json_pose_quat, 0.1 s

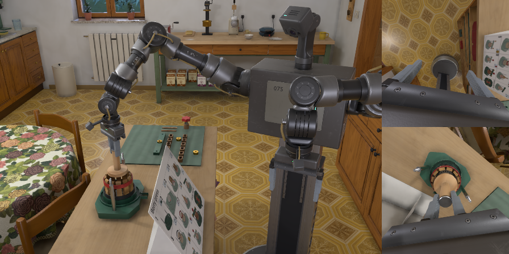R 444 -612 239, 0 1 -100, -35 -94 -1, 27. L 538 108 339, 0 1 -100, 0 -100 -1, 110. Base. Camera 1411 263 932, -79 -44 -42, -47 88 -2
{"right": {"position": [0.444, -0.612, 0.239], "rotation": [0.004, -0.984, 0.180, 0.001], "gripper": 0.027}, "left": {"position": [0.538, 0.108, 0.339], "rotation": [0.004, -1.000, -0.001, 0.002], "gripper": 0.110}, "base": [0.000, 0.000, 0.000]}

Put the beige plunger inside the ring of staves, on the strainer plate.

{"right": {"position": [0.445, -0.613, 0.233], "gripper": 0.001}}
